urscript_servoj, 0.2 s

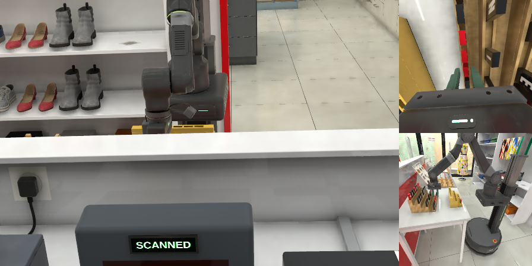R joints -5 53 77 0 50 -83, 623 -13 62, 0 0 -100, 100 -3 0, 26. Torso joints 475. Base. Camera 2020 252 751, -91 -10 -40, -9 99 -5
servoj([-0.0925, 0.9226, 1.3397, 0.0000, 0.8813, -1.4517])
rq_move(195)
set_torso([0.475])
set_base([0.000, 0.000, 0.0000])

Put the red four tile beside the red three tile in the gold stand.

servoj([-0.0924, 0.9447, 1.3419, 0.0002, 0.8557, -1.4518])
set_base([0.000, 0.000, 0.0001])
